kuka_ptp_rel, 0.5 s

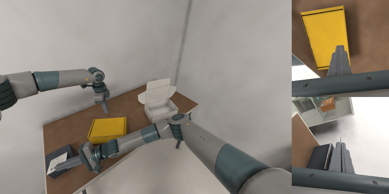R joints 64 -2 -109 88 -133 -7 129, 390 377 125, -18 97 -17, 36 23 91, 0. L joints 95 32 -106 84 -84 77 -39, 690 211 177, 0 0 -100, 100 2 0, 0. Torso joints 816. Base. Camera 144 -4 704, 79 -6 -61, -8 -100 0

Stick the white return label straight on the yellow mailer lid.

R: PTP_REL {A1 -5.53, A2 10.72, A3 13.53, A4 7.25, A5 -0.26, A6 10.80, A7 -4.31}
R: GRIP(0.0)
L: GRIP(0.4)
